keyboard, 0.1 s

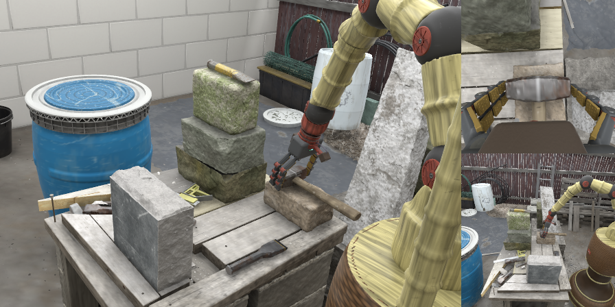R 240 745 1299, -16 97 20, 78 0 62, 132. Camera 1421, 3 45 89, 100 -6 0

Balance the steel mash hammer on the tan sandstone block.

> d1 r6 s1
